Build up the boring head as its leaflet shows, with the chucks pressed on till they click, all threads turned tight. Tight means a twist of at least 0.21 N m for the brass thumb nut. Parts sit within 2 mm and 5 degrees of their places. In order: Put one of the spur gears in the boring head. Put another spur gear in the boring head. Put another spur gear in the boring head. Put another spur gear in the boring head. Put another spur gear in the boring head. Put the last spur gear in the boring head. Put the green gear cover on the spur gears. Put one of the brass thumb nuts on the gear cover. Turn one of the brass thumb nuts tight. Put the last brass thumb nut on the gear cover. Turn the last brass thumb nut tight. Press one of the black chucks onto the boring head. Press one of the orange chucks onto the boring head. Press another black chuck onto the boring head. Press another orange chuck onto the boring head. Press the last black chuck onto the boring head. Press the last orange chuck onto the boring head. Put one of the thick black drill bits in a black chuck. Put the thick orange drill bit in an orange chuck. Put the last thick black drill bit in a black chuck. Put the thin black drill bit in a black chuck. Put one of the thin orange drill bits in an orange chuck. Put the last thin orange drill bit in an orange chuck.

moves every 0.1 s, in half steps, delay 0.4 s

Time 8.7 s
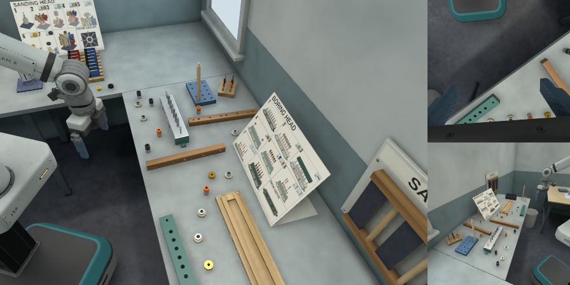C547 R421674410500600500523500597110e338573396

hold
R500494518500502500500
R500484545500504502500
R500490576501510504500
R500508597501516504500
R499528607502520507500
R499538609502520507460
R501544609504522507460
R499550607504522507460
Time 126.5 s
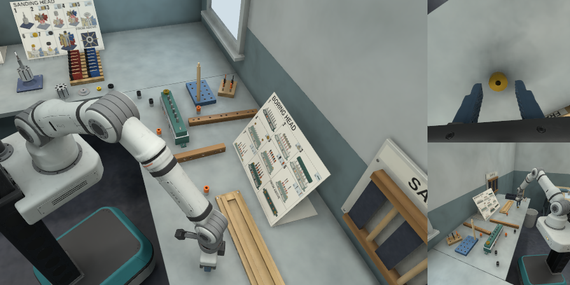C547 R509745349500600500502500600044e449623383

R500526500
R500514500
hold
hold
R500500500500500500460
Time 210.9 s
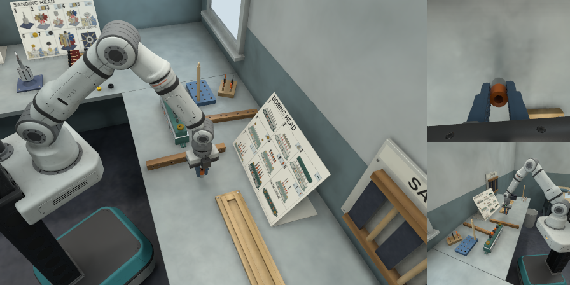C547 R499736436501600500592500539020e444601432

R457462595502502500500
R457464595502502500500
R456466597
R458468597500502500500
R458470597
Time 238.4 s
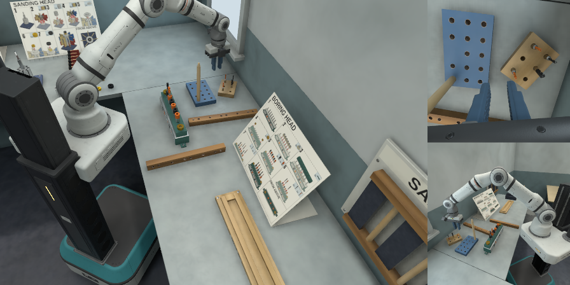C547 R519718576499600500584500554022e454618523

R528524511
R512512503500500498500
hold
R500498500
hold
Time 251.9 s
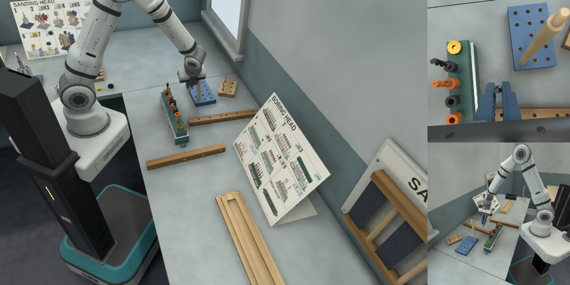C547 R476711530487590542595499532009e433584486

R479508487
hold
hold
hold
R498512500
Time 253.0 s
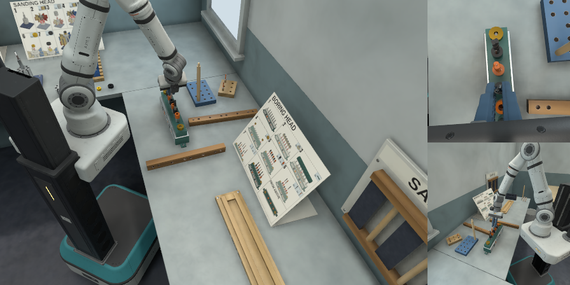C547 R464716523485590541594500534009e430582484

hold
hold
hold
R500500500500500500511
hold
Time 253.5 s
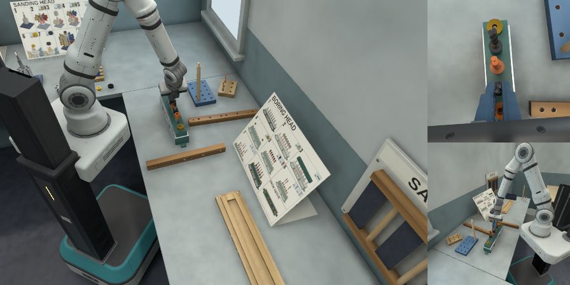C547 R464721523485590541594500534008e434585485

hold
hold
R500496500
R500474500
R501448502
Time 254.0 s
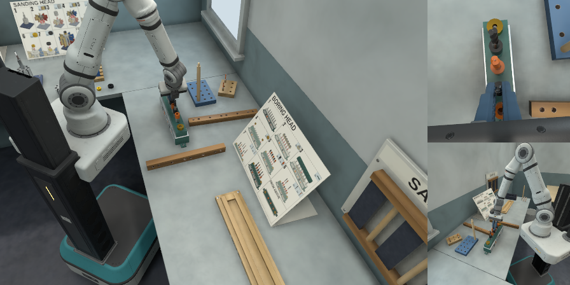C547 R464721523486590541594499534015e434585485

R503432513
R506432528
R513450559498502500500
R520468589496504499503
R526480607496504499500
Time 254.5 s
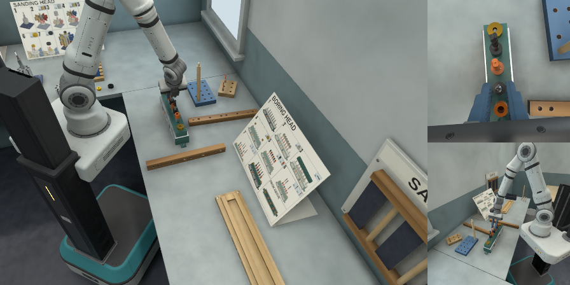C547 R464715523486590541594499534019e427581483

R532484608496504499500
R537484603496504499500
R541484602496506499500
R553486599
R563490591499504498500
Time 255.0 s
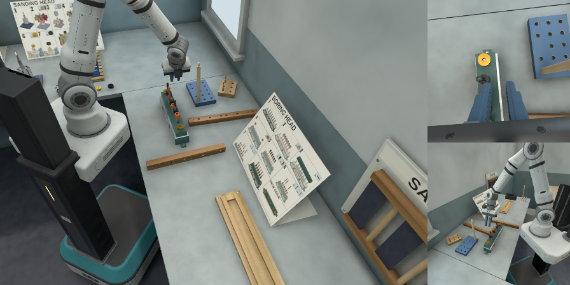C547 R469704542487591539595500532022e424581490

R576498578497504497500
R587510568497506497500
R593524557496506499500
R595536549496504499500
R594546545497504497500
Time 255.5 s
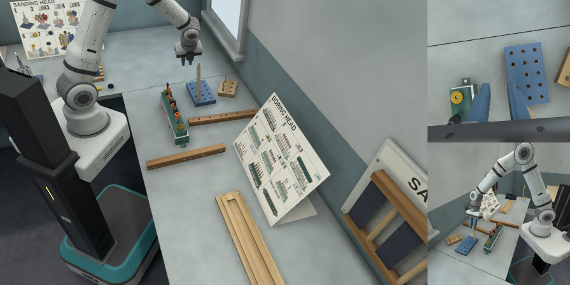C547 R482701566489593536596500528022e432588503

R590554544499504498500
R586558545499504498500
R582562546497504497500
R574562544497504497500
R564558542498504500500
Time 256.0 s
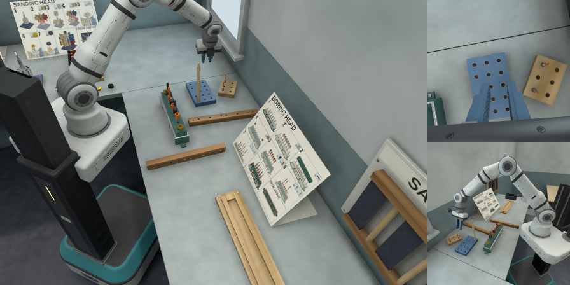C547 R508711581492594533597500524022e449606514

R548546532
R530534522
R512518511500500498500
R503506503
R500500500
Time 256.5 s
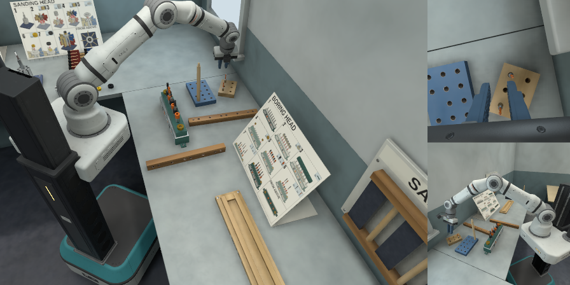C547 R524724591493595530598501521022e462629523

hold
R500502500
R498520500
R496540499
R498556500
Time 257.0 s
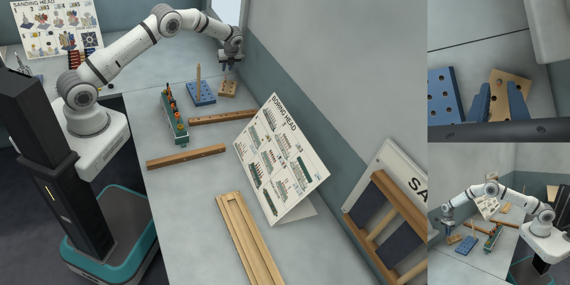C547 R527728593493595530598500521022e463633524

R500556500
R500550500
R500540498
R500528500
R500520500
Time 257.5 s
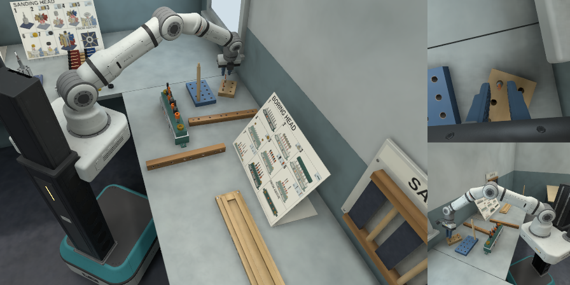C547 R527738593493595530598500521022e465638526

R500510500
hold
hold
R500498500500500500478
hold
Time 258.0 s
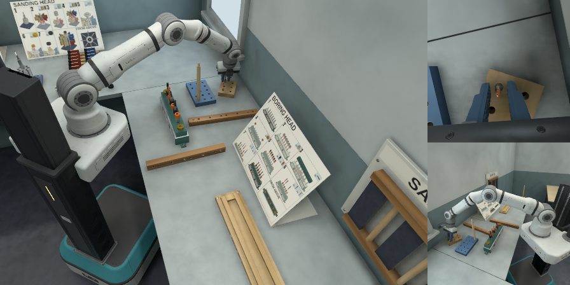C547 R527745593493595530598500521022e466642527

hold
hold
hold
hold
hold
hold
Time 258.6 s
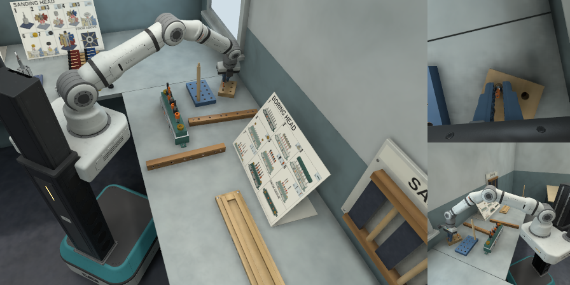C547 R527745593493595530598500521009e466642526

R500478500
R499454498
R499432494
R500428484
R501424459
R498424432
R490430411500498500500
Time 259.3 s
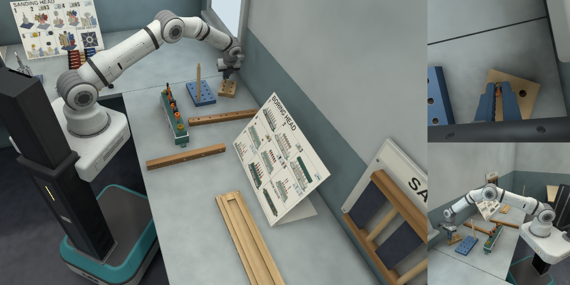C547 R527737592494595530598500521009e464637525

R480440405
R468454402
R456462401500496502500
R447470401
R443478404498496500500
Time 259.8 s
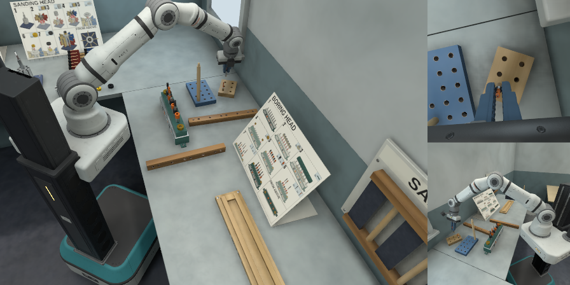C547 R525719576494595531598499522009e460617514

R436484407498496500500
R429488409498494501500
R424492412500494502500
R423496416500494502500
R419498419500494502500
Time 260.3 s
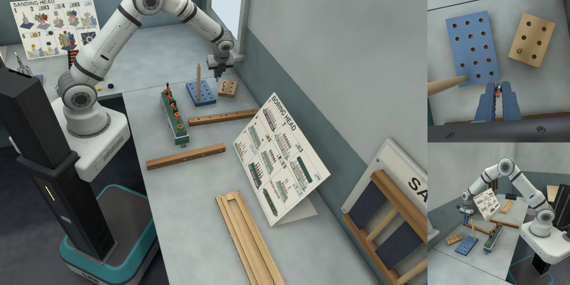C547 R511712551493595530597499524009e450599500

R416500422498494500500
R411500425498494500500
R408502431500494502500
R412502438500494502500
R418502448500494502500
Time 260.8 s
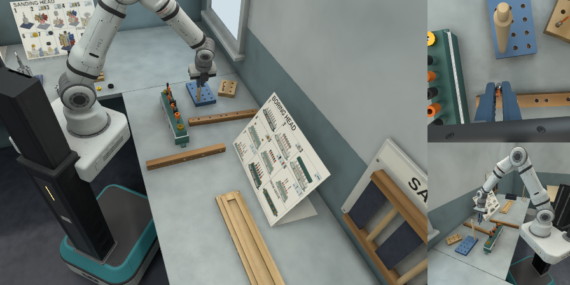C547 R491711530492595530596499529009e437587489

R435504464
R454508479
R478508491
hold
hold
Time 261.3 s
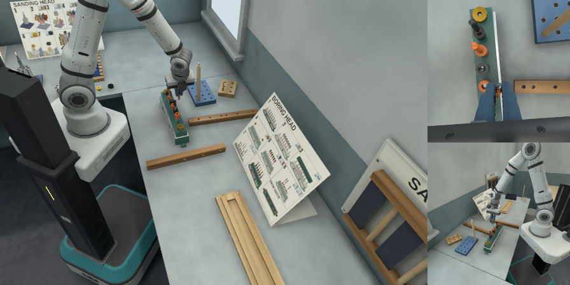C547 R470711516490595530594500533009e425580482

hold
R500512500
R500526500
R500528500
R500524500
R500524500500498498500
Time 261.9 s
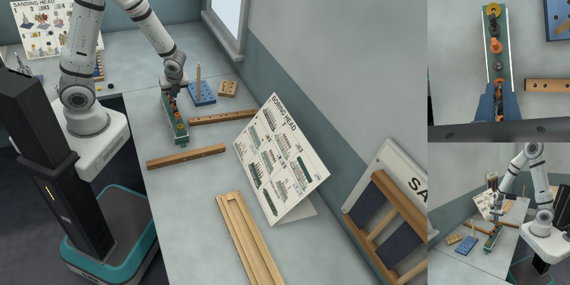C547 R467713515489595529594500534009e424580482

R500530500
R500522500
hold
hold
R500502500498500500511
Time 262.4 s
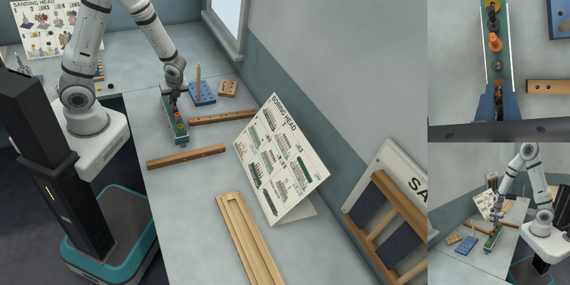C547 R467720515490595529594500534009e431583484

hold
hold
hold
R500494500
R500470500
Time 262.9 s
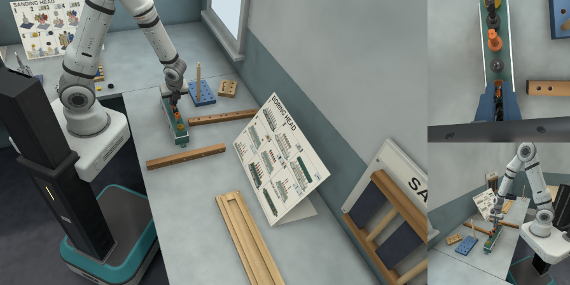C547 R467721515490595529594499534012e432583484

R502446500
R513434507
R531440518
R562466535
R584494551496500499500
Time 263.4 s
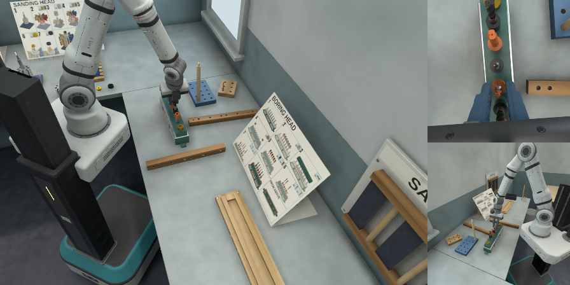C547 R467718515490595529594500534020e427581483

R597516560494500499500
R596522564494500499500
R594526563493502496500
R591528567491502496500
R588532570491500496500
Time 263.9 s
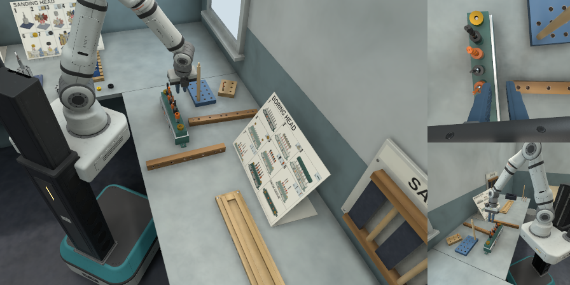C547 R480709523490596527594500534020e431583486

R583534573491500494500
R578536576489500493500
R571536583487500493500
R563536589485500492500
R552534593483500492500
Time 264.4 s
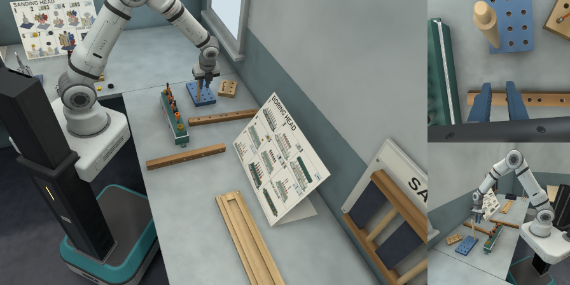C547 R504716539492598520594501534020e448597499

R539526594483500492500
R528520591485500492500
R518516572491500496500
R509514547495500497500
R505508524
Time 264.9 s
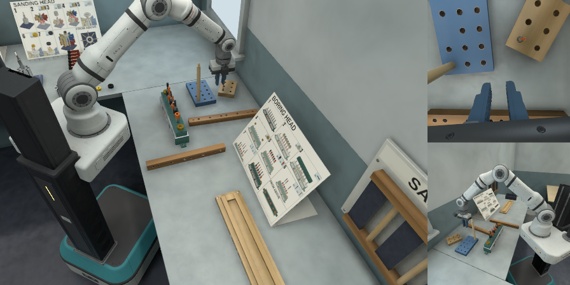C547 R521726563498600505594500534020e458616516

hold
hold
hold
R500520500
R498542500
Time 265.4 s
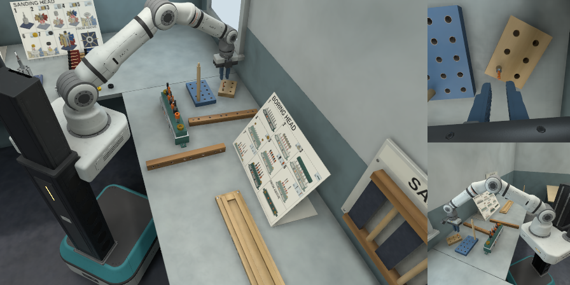C547 R524729575500600500594500534020e459626524

R498558500
R500556500
R500550500
R500540500
R500530500
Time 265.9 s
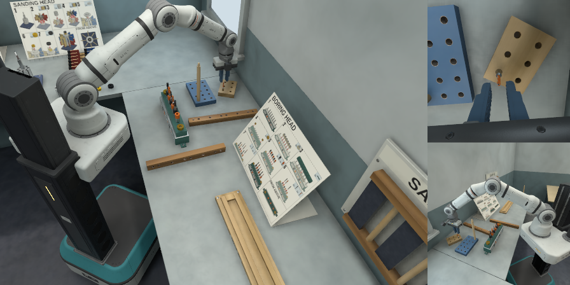C547 R524735575500600500594500534020e460629525

R500520500
hold
hold
hold
R499500498500500500481
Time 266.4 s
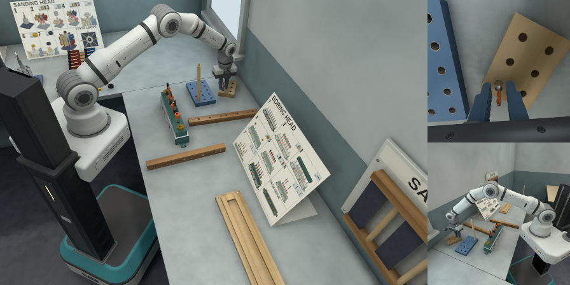C547 R524745575500600500594500534020e462635527

hold
hold
R500498500
hold
hold
hold
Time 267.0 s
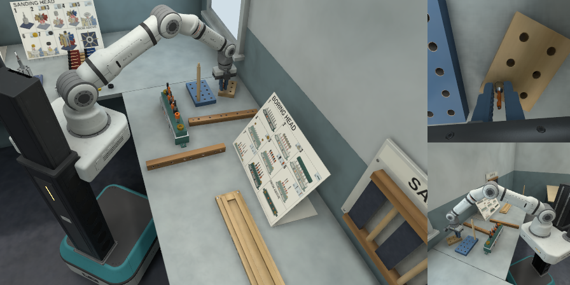C547 R524746574500600500594500534009e462635527

hold
R500478500
R500454498
R496434491
R491432477
R482442446
R475454416
R471462397
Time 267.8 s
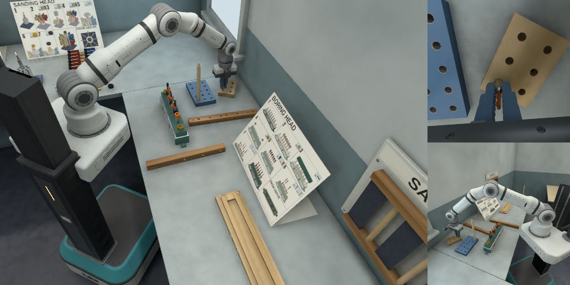C547 R524740574500600500594500534009e461630525

R472466393
R474470393
R472470393
R465470395
R459470398
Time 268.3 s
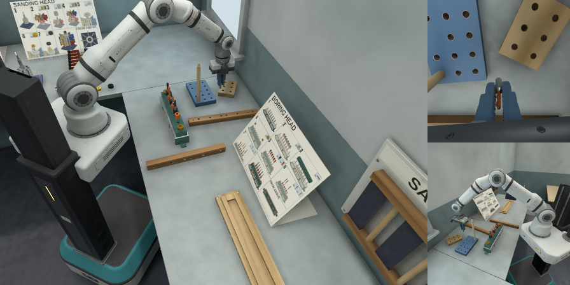C547 R518727557501600501594499534009e455611513

R449470404
R440470408
R428474415
R421478419
R415480426
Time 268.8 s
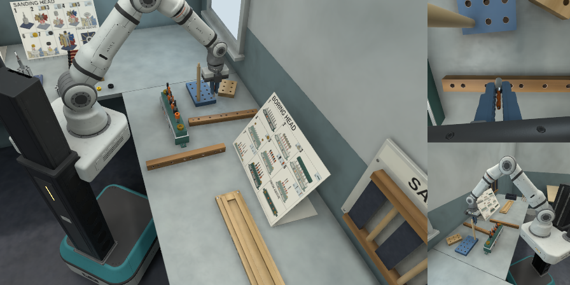C547 R509720530501600501594499534009e447596498

R413482432
R413488440
R418494448
R435500462
R454504477
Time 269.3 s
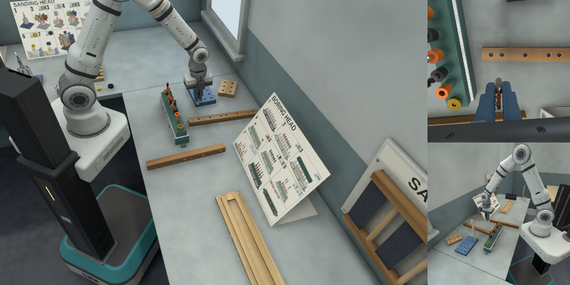C547 R489714510501600500594499534009e431583486

R476504488
R493502496
hold
hold
hold
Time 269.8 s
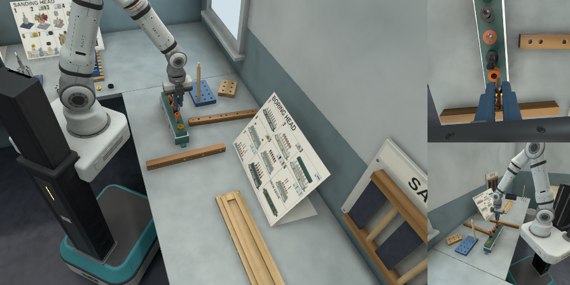C547 R473713500501600500594500534009e421578481

R500514500
R500526500
R500528500
R502522500
R500526500
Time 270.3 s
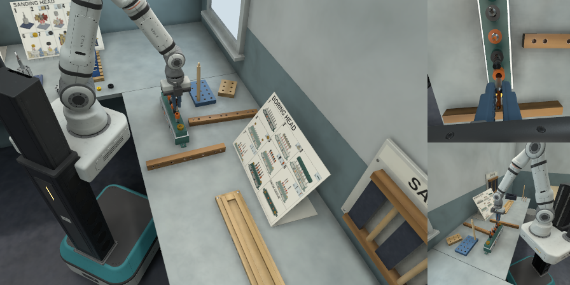C547 R472714500500600500594500534009e422579482

R500530500
R500522500
hold
hold
R500500500500500500511
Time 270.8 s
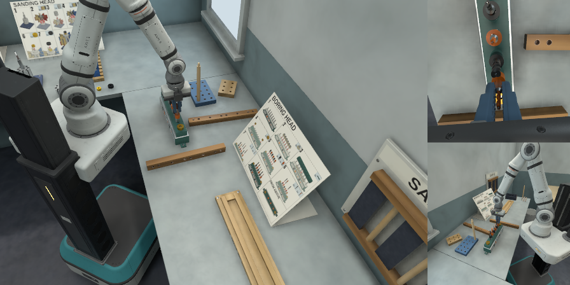C547 R473721500500600500594500534009e429582484

hold
hold
hold
R500496500
R500472500
